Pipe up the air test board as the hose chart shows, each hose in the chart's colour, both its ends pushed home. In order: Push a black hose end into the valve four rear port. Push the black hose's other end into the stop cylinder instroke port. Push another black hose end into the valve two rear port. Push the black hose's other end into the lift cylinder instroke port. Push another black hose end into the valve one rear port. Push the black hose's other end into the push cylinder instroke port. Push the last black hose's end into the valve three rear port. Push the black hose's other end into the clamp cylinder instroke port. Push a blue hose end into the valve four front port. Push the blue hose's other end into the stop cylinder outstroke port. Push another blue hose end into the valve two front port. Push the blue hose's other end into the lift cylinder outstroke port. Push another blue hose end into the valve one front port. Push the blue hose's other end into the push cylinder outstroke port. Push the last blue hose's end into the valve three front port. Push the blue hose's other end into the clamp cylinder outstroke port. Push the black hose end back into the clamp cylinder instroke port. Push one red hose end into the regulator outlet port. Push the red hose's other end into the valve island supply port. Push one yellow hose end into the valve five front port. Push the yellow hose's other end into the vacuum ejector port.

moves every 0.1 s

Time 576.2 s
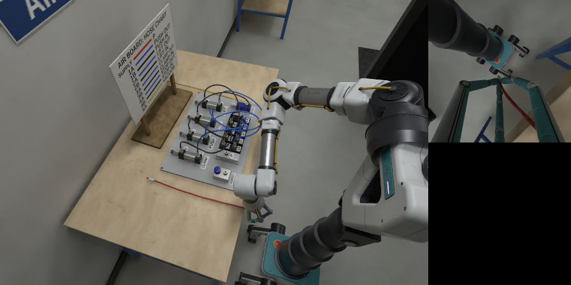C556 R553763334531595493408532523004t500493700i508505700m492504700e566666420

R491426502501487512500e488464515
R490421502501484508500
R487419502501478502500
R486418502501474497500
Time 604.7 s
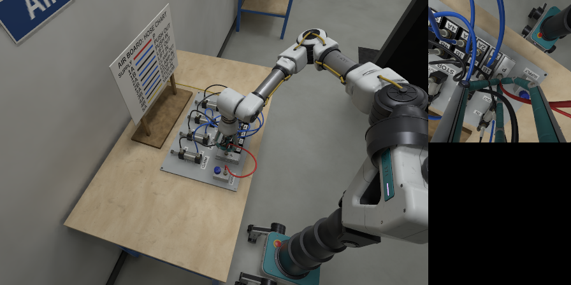C556 R516725398499600500474500403002t500494698i508505699m494504699e591634448

hold
R503515500
hold
hold
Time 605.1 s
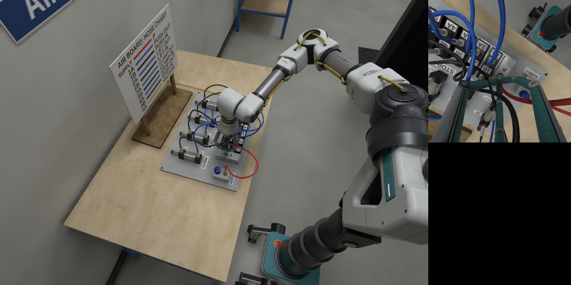C556 R516725398499600501474500403001t500495698i509504698m495502698e591635448

hold
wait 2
R503509500
R503505500t500520491i470484486m527485486
R503502500t500504497i487494495m509495495
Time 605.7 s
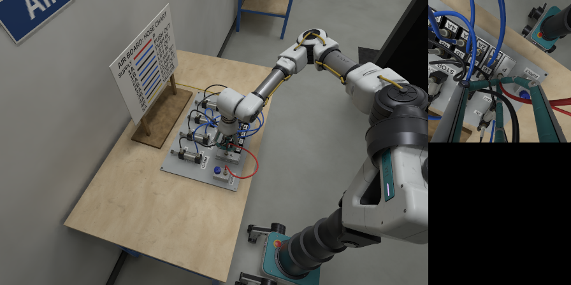C556 R516725398499600500474500403001t500494698i509504698m495502698e591635448

R503500500t500490501i504503501m492505501
R503499499t500487502i508506502m488508502
R503496499t500491503i504504502m491506503
R502490499499498500500t500490501i507505501m490506501
